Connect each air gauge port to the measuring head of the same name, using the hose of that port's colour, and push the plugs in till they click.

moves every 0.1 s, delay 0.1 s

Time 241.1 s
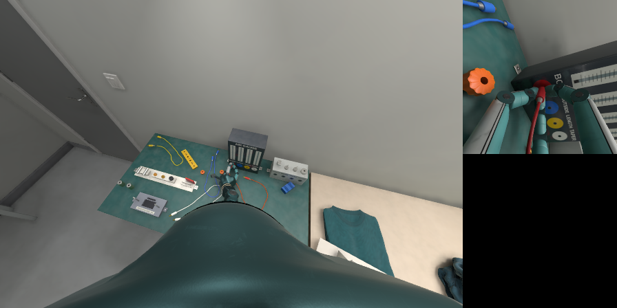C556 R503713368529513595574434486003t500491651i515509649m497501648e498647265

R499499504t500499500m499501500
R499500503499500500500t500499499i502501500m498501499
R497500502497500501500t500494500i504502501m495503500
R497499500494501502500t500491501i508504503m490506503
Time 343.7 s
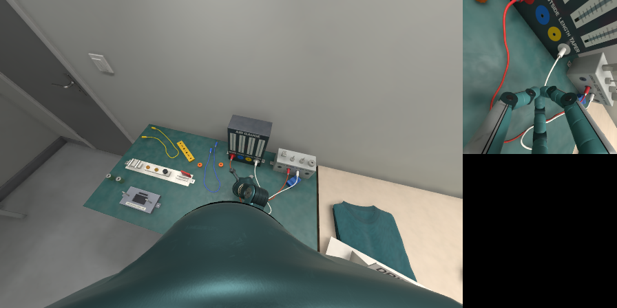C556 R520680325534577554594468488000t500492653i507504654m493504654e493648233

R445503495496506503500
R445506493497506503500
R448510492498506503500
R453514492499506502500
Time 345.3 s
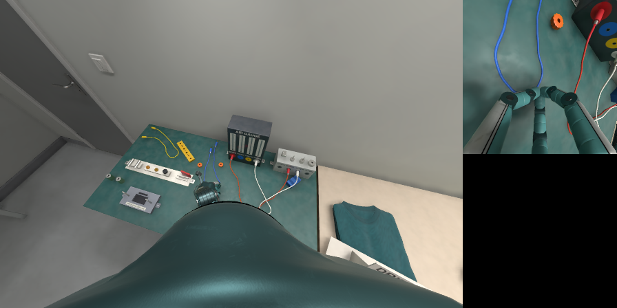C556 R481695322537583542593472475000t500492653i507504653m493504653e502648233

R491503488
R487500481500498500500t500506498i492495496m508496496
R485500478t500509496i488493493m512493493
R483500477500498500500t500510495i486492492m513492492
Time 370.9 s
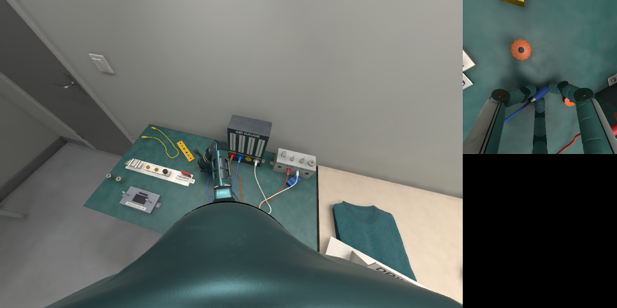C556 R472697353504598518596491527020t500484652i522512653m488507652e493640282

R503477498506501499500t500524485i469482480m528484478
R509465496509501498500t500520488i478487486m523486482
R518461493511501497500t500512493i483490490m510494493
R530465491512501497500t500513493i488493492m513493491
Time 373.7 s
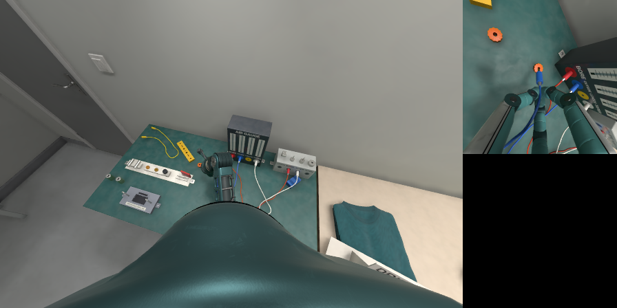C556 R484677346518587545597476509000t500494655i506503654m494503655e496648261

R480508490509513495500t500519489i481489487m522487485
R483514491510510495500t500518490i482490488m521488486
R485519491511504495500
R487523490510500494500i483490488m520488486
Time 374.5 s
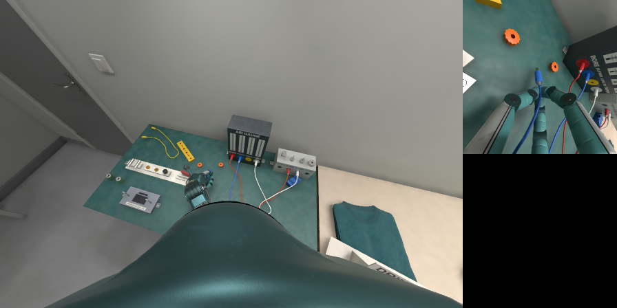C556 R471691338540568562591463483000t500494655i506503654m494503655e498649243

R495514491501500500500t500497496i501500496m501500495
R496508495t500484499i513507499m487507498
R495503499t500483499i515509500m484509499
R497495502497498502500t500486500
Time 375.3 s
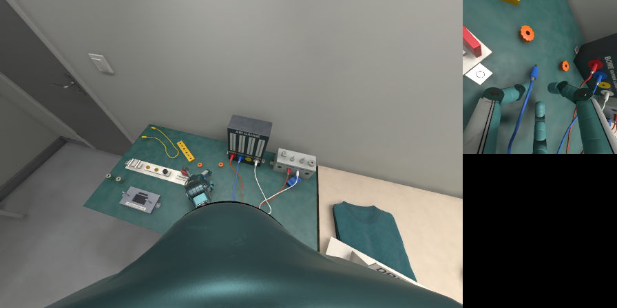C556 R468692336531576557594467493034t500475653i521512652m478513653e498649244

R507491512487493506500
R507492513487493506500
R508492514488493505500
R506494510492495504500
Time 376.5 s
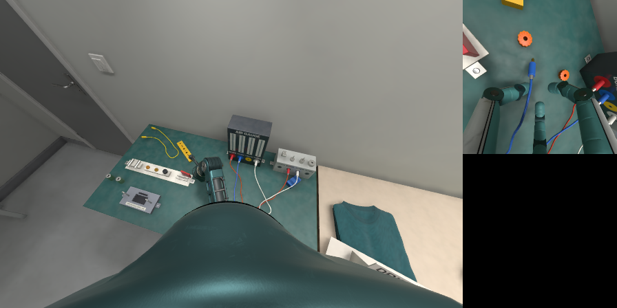C556 R472687343515591540597479513034t500474653i522512652m478513653e494648260

R509509496
R509515494
R507518493
R503516493
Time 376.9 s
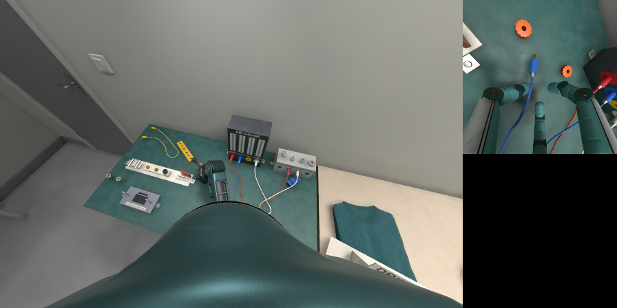C556 R475692341514591539597479513034t500474653i522512652m478513653e495648257

R498511495500499500500
R489505497500493500500
R483500499500487500500
R486493501500484500500
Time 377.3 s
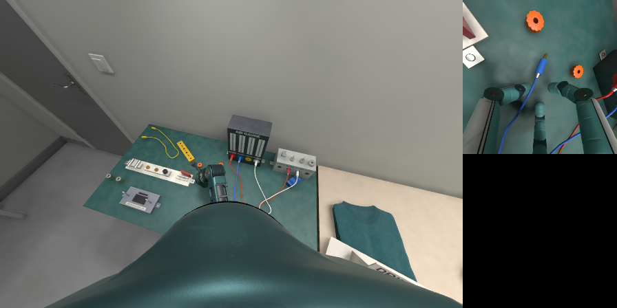C556 R473696339512591540596479519034t500475652i522512652m478513653e495649255

R493487502500483500500
R498485505500482500500
R500486507500482500500
R501488510500483500500
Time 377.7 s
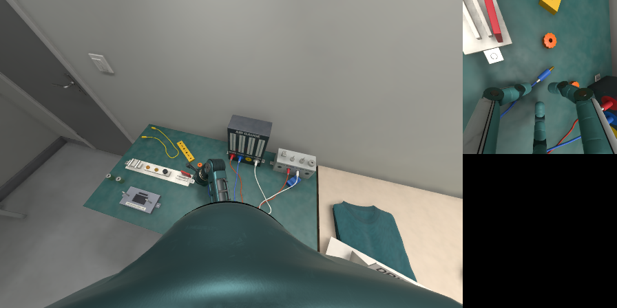C556 R469691341501591542588479543034t500475652i522512652m478513653e495648259

R501490511500485500500
R500494508499491500500
R500497503
hold
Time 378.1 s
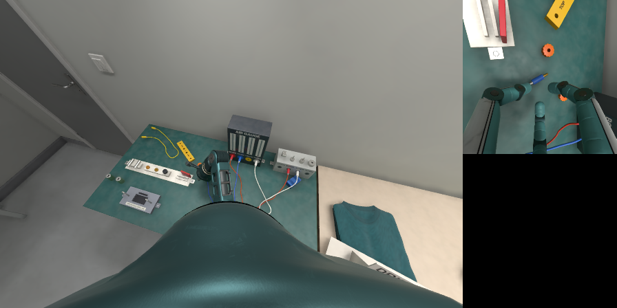C556 R469687344493591542579479558034t500475652i522512652m478513653e495646266

hold
R497505504494503499500
R494510508487506498500
R494511510484507498500
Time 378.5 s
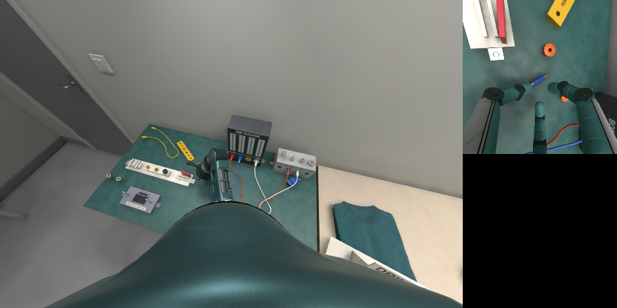C556 R469688345495592539579481557034t500475652i522512652m478513653e494646269

R495512508485507498500
R496513505490504499500
R497515503495502500500t500503500i498499500m503498500
R499514501t500505500i496497500m505497500
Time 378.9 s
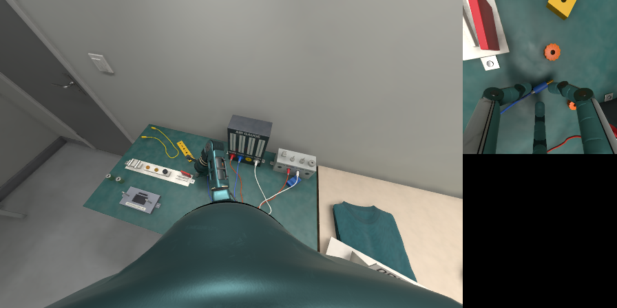C556 R467694347500598518584490553034t500475652i522512652m478513653e492641280

R500511500t500505500
R500507499t500505500i499500500m505497500
Rt500505500m505497500
Rt500505500m505497500
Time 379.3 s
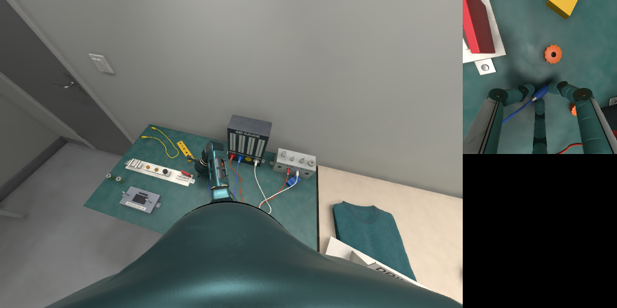C556 R466697349499598519585490553026t500480652i521512653m483510653e491640282

Rt500505500i499500500m505497500
Rt500505500m505497500
Rt500501499i497499499m502499498
Rt500504497i493496497m506497496
Rt500506496i490494496m509495494
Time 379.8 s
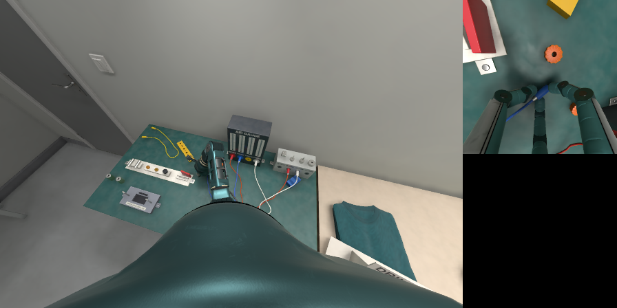C556 R466697349499598519585491553020t500485653i522513652m487507653e491640282

Rt500507497i489494496m510495495
R500501498504500500500t500507497i489493496m510494495
R500499497510500500500t500508496i488493495m511494494
R500498497514500501500t500509496i488493495m512493493
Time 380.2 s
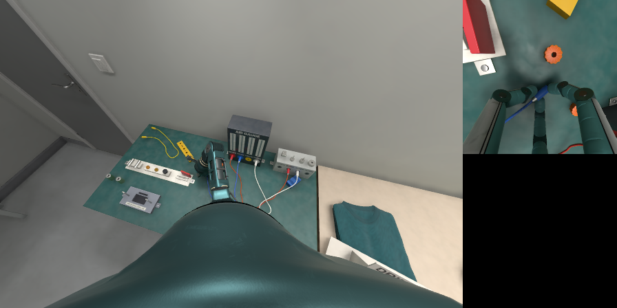C556 R466697348499598520585490552018t500486652i521512651m488507652e492641280

R501498496516500501500t500510495i491495497m513493492
R501498496517500501500
R500496497518500501500t500510495i491495496m513493493
R500492497519500501500t500510495i489493494
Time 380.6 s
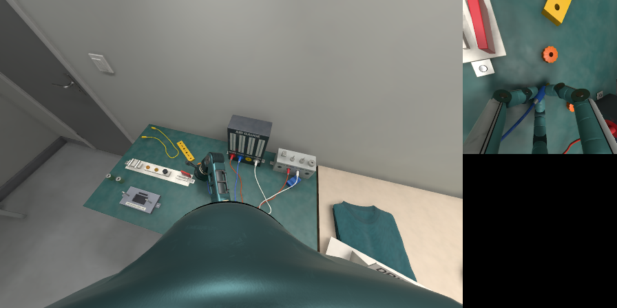C556 R466696348498590543585479549009t500489650i516509650m492505650e493646267

R500487497519500501500t500510495i487492493
R500481496518500501500t500510495i486491492m510494494
R500477497516500501500t500511494i485490491m511493493
R500484498510500500500i484490491m512493493
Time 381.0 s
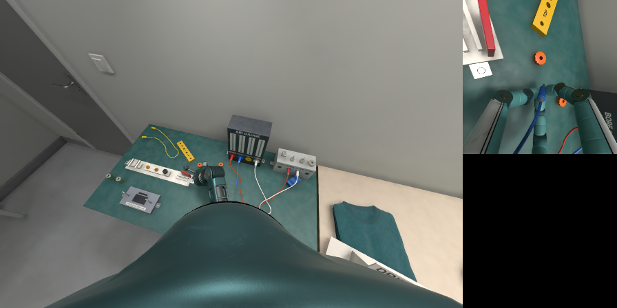C556 R466690347497575566585467541006t500491650i516509650m494503649e496649252

Rt500512493i483489489m512492492
R500500501t500513493i482488489m513492491
Ri482488489
Ri482488489
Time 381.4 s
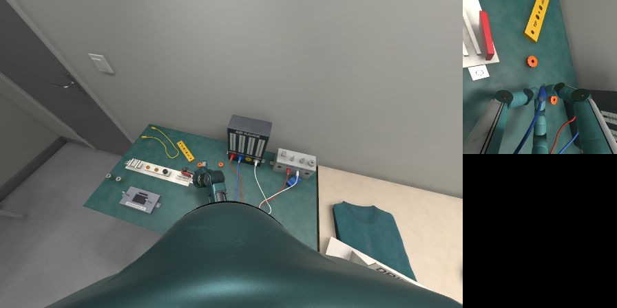C556 R466686347498569572585464538006t500491650i516509650m495503649e496649248

Ri482488489
R505496499501500500500i482488489
R512490498502501500500i482487489m512493492
R522485497503502500500i482487488
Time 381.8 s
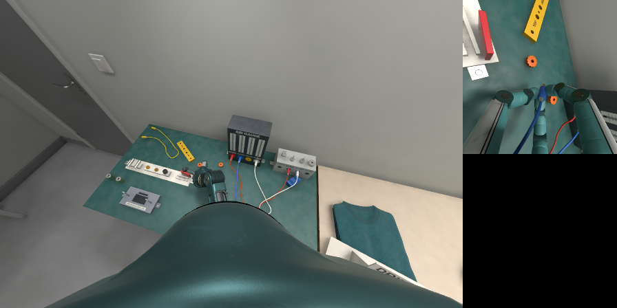C556 R467685347498569572585463538005t500491650i516509650m495503649e497649248

R531481495505502500500i482487488
R538482494506503500500i482487488
R544487493506503500500t501514492i481486487m514492491
R547492493506503500500t501516490i478484484m516490488
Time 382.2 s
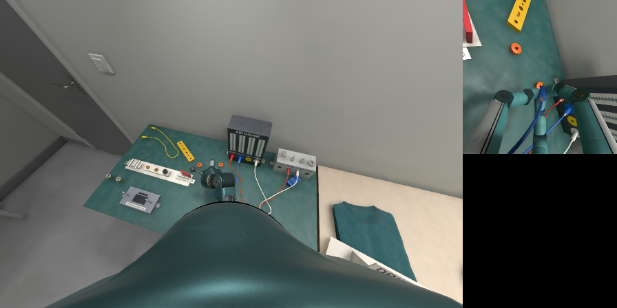C556 R477679345499565576586462534005t500491650i516509650m495503649e497649242

R548497493506504500500t501518488i475483481m519489486
R548500493506504499500t501519487i474482479m520488484
R549501493506504499500t501519487i474482479m520489485
R549500493506504500500t501519488i474482480
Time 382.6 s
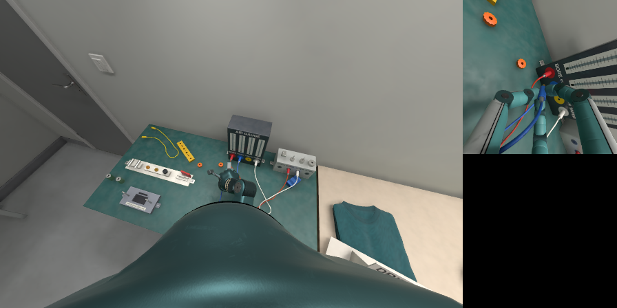C556 R500675341503557582588459525004t500492649i516509650m495503648e495649237

R548499493506504500500t501518489i473481479m517490488
R548498494506503499500t500519488i472484481m522487481
R549498493506503499500
R549498493506504499500
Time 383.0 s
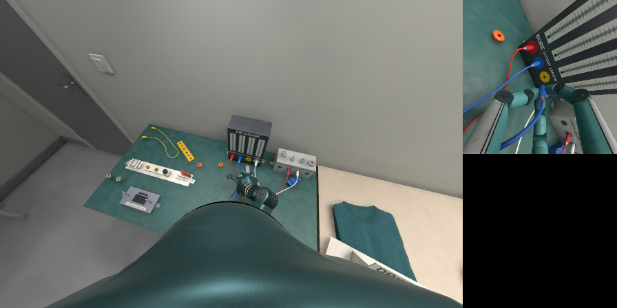C556 R518675338507550586588457518004t500492649i516509650m496502648e493649239

R549499493506504500500t500518489i475485483m520488484
R548500494506504500500t500519488i473485481m521488482
R549500494506504500500t500514492i479488487m516491488
R548500493506503500500i480489488m515492489
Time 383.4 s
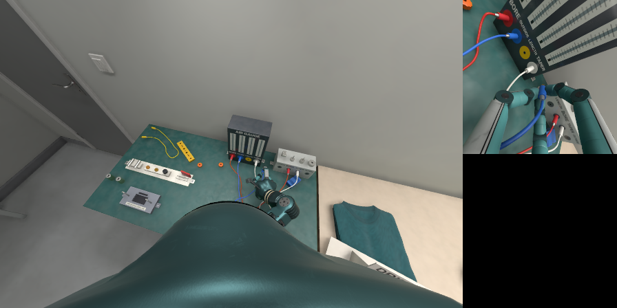C556 R542674335511540591589455509004t500492650i516509651m497502648e498649245

R549499493506503499500t500513492
R548499493505504499500
R548498493505504500500
R548499493506504500500
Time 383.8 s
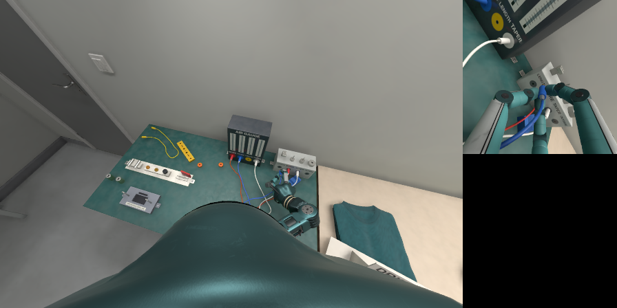C556 R563673332516532593589454501004t500491650i516509651m496502648e510648250

R548501494506504500500
R546505494505503500500
R543508494505503500500
R537509495504503500500t500515492i479488487m516491488
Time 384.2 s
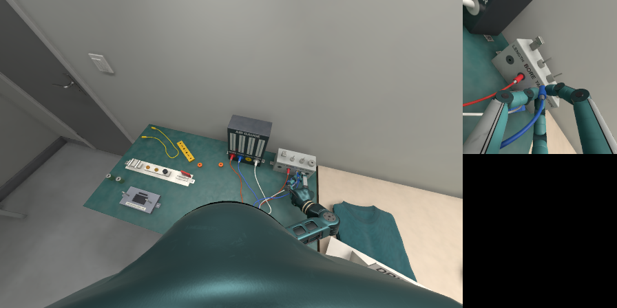C556 R581673329520524595589455493004t500491650i516509651m496502648e525644253

R529508496503502500500t500517490i476486484m519489485
R518505497502501500500t500519488i473484481m522488482
R508503498i474485482m520488483
Rt500514492i480489488m515491489
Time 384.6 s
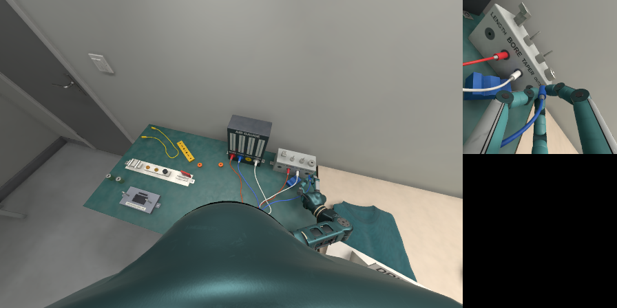C556 R596677326523518596588455487004t500491650i516509651m497502648e538638254

R499500500
hold
R499502500
R500509500e498510500
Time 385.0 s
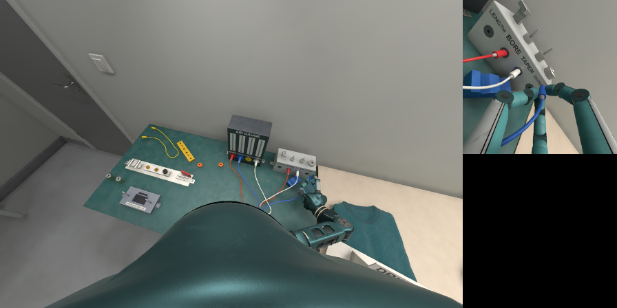C556 R597677326523518596588455487004t500491650i516509651m496502648e538638254

R500517500e498519500
R500522500e498523500
R500521500e499522500
R500517500e499519500
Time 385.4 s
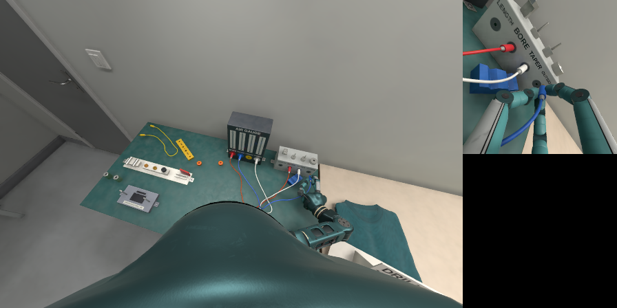C556 R597677326523518596588455487004t500491650i516509651m496502648e538639254

R500509500e499511500
Re499503500
hold
hold
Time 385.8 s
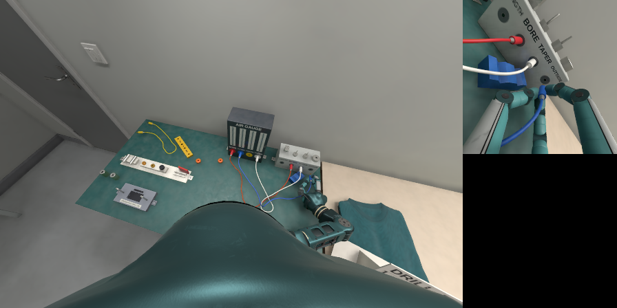C556 R597677326523518596588455487004t500491650i516509651m496502648e538638254

hold
R501501504502501502500
R502502507505502505500
R502502507505502506500
R502501506504502504500
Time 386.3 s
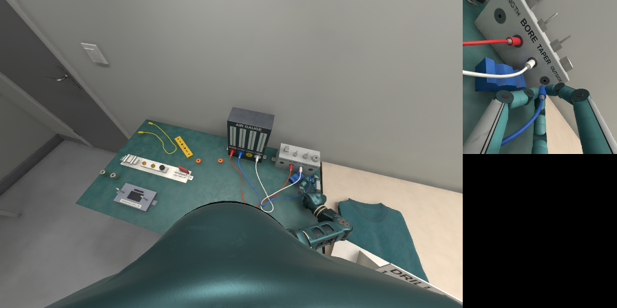C556 R597677327524516596589457485004t500491650i516509651m496502648e540637255

R502500506502501502500
R501500505501500501500
hold
hold
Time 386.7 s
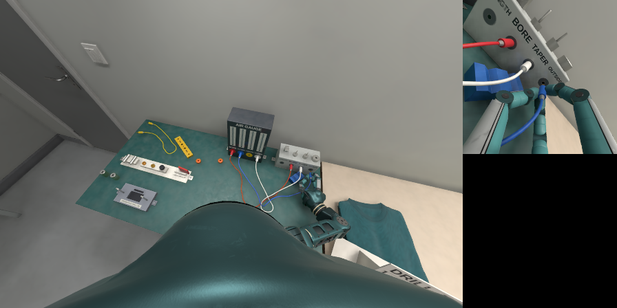C556 R598677330525513596591463481004t500491650i516509651m496502648e542635256

hold
R501500501
R501500503
R501500504
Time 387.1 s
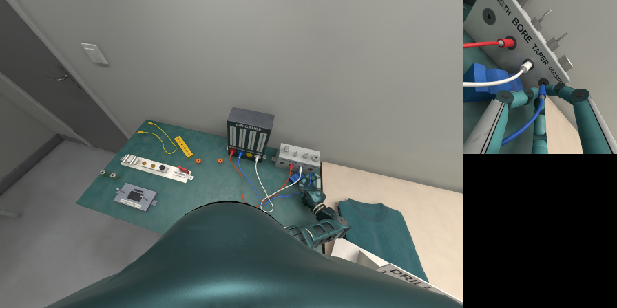C556 R598677331525513596591463481004t500491650i516509651m496502648e543635257

R501500504
R501500504
R501500504
R501500503
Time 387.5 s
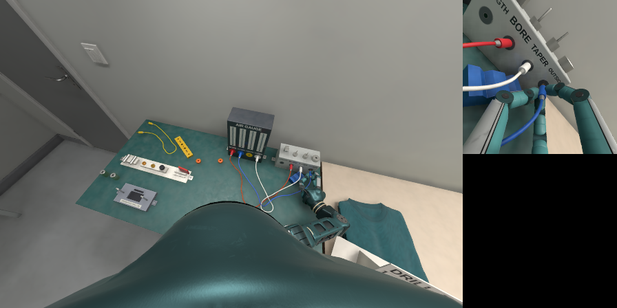C556 R599677332525513596591463482004t500491650i516509651m496502648e544634257

Rt500515491i478488486m517490487
Rt500517490i476486484m519489485
Rt500520488i473484481m522487482
Rt500523484i469482476m526485476
R501501502501500500500t500525482i467481473m528484473
R501501503i466480473
